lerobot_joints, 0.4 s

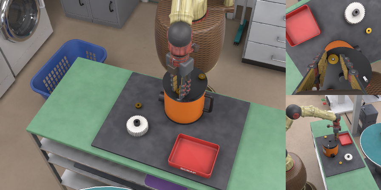R joints 4 11 27 88 0 54 35, 607 -35 1082, 0 0 -100, -63 -78 -1, 35. Torso joints 266. Base. Camera 1472 -16 2124, -62 -12 -78, -10 99 -7
{"j1.pos": 3.7, "j2.pos": 10.6, "j3.pos": 26.9, "j4.pos": 87.9, "j5.pos": 0.4, "j6.pos": 54.1, "j7.pos": 35.1, "grip.pos": 26, "t1.pos": 265.6, "forward.pos": 0.0, "left.pos": 0.0, "turn_left.pos": 0.0}

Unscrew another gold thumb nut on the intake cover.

{"j1.pos": 3.5, "j2.pos": 10.7, "j3.pos": 26.9, "j4.pos": 87.9, "j5.pos": 0.0, "j6.pos": 54.1, "j7.pos": 88.0, "grip.pos": 26, "t1.pos": 265.6, "forward.pos": 0.0, "left.pos": 0.0, "turn_left.pos": 0.0}
